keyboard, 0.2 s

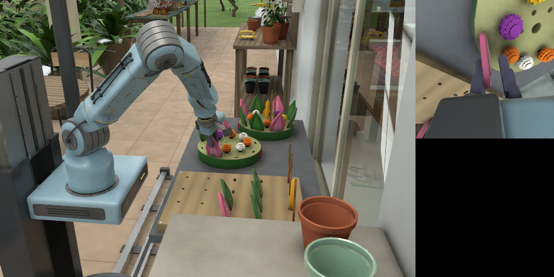R 9 565 1252, 15 97 22, 54 -26 80, 20. Base. Camera 629, 0 40 92, 100 1 0

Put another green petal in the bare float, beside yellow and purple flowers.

> s1
